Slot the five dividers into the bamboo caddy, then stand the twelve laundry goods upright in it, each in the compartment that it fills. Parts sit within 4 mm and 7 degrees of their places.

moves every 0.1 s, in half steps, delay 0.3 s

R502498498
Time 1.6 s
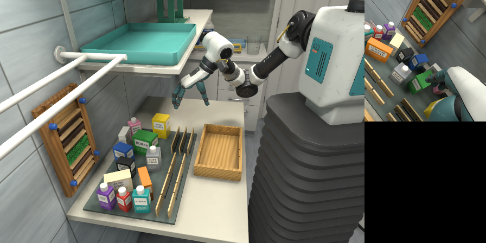C532 R509611458500600500401500486096t515488623i521606624m504606625r487607622l472604602e571614507

hold
Ri501500500r500489501l500498501
Ri502500500m501500500r500458494l502476507
Rm502500500r502436467l506446496
Rm502500500r503449447l507439468
Ri501500500r502476456l504462454
Rl502488463
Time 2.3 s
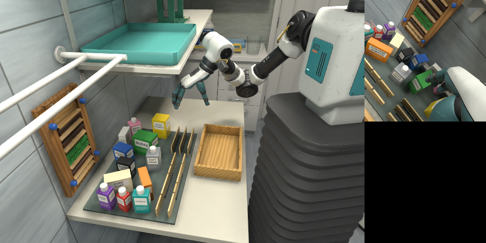C532 R509611458500600500401500486096t515488623i522605624m504606625r487591622l472598605e571614508

Rl500500483
Rr500501495l501500494
Rr500500498 B499500503
Rr500500498 B495499511
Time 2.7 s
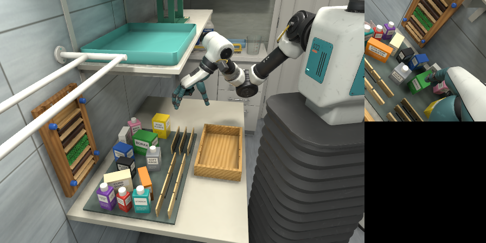C532 R509611458500600500401500486096t515488623i524605624m506606625r490540571l478539565e571614508

Rr500500499 B489497522
B483496533
B478495544
B473493554
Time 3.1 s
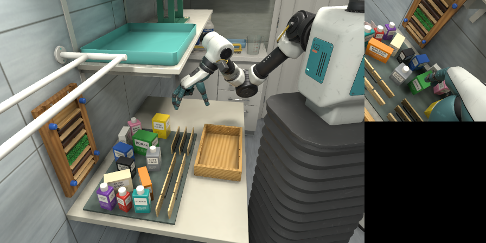C532 R509611457500600500401500485096t515488623i524605624m506606625r490540568l479539560e571614507

B469492562
B465491569
R500496498 B463490576
B461489580
